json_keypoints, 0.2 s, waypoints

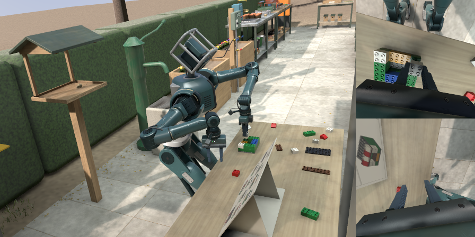R 235 -425 136, 1 0 -100, -99 -14 -1, 46. L 330 13 72, 0 1 -100, 15 99 1, 31. Base. Camera 538 -1749 917, -31 87 -38, 95 29 -10
{"right": {"points": [234.0, -425.2, 256.1, 267.4, -420.3, 136.4, 202.6, -429.8, 135.8]}, "left": {"points": [330.0, 11.9, 192.3, 333.6, 37.5, 72.4, 325.9, -12.4, 72.2]}, "base": [0.0, 0.0, 0.000]}

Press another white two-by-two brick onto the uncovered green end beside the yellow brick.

{"right": {"points": [233.9, -425.2, 256.1, 267.4, -420.3, 136.4, 202.5, -429.8, 135.9]}, "left": {"points": [330.3, 12.2, 192.2, 331.5, 22.8, 72.2, 328.5, 3.0, 72.1]}, "base": [0.0, 0.1, 0.000]}
